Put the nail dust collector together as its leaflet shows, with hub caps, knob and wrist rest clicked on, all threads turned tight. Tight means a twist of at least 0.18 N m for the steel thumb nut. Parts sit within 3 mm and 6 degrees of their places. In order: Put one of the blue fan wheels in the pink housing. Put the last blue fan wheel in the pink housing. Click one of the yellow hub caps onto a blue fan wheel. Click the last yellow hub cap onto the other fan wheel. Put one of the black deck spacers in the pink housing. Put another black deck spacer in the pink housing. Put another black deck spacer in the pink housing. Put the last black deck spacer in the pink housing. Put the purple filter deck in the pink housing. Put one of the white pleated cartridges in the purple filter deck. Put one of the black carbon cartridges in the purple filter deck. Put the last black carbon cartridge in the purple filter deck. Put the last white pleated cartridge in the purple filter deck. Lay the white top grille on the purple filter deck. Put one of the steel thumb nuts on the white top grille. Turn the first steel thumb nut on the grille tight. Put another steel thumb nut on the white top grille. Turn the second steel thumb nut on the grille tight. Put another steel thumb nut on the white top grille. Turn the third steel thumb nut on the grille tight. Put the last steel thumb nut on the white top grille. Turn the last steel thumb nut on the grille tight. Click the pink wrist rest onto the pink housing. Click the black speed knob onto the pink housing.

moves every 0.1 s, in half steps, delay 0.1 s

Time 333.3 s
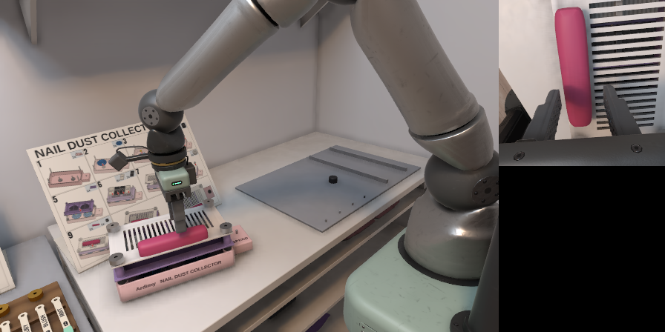C523 R463587397499600500459500591043e536479376

R586498587
R589512592500502497500
R589514592
R589514592500502500500
R590514591
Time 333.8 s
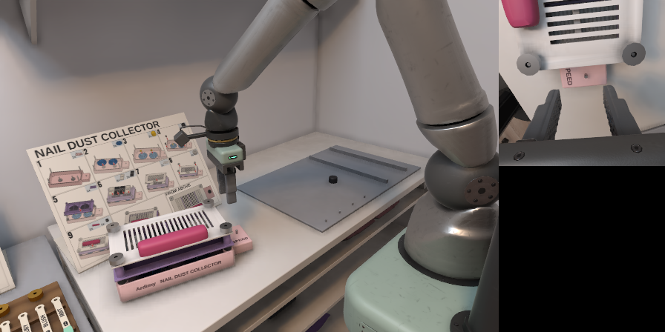C523 R488589422500600500460500592043e548474385

R589512590500502500500
R587512591501502499500e516496526
R589514592501502499500
R590514591
R589514592500502500500
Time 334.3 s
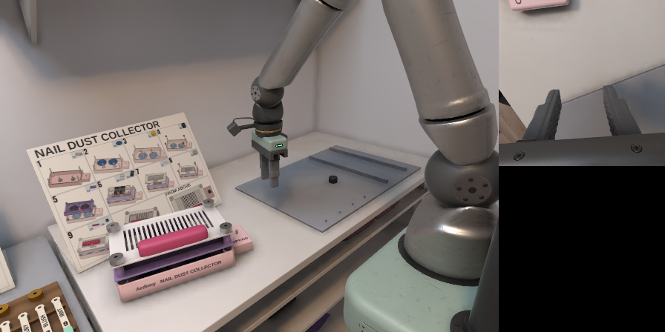C523 R513593447500600500461500592043e553473394

R589514592
R589512592501502499500
R589512592
R589514592e502518554
R590514591500502500500e503522558
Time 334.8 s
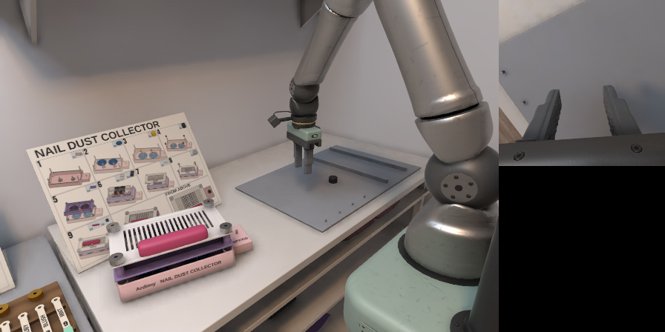C523 R538597472500600500463500593043e555476408

R587514591
R586518590
R576532579501502499500
R562544562
R537548539
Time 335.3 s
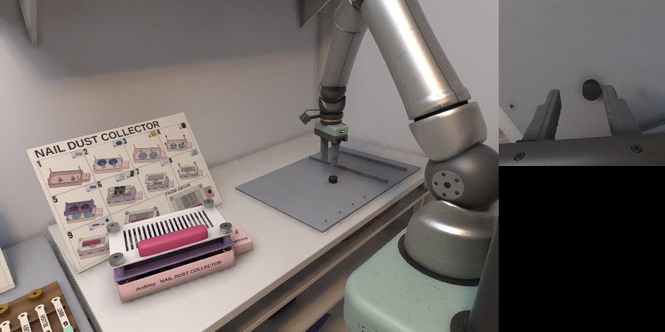C523 R560604494500600500464500593043e559485427

R517544517
R506526506
hold
hold
hold
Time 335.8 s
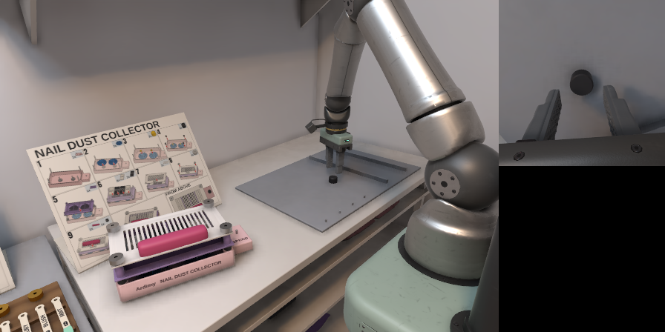C523 R562610497500600500464500593043e559488432

R499514499
R499528499
R500532500e491516517
R500528500e491514514
R497526500e495514513
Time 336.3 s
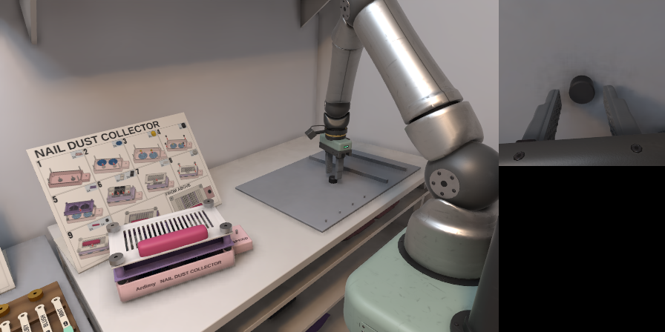C523 R562617496500600500464500593043e558491435

R500522500e498512513
R501512501e498506507
R500504500e500502503
hold
R500500500500500500460
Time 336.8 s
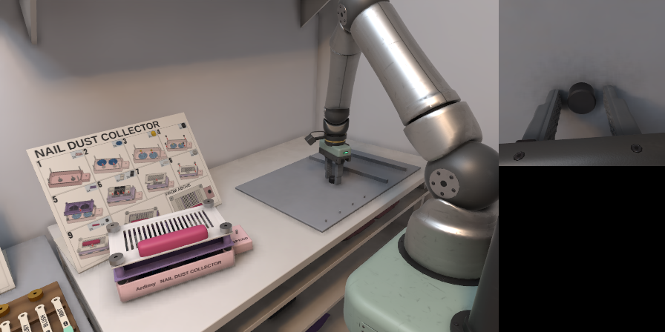C523 R562620496500600500464500593043e557493437

R500500500500500500460
R500500500500500500474
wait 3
R493478493
R483456483
R460450458500498500500
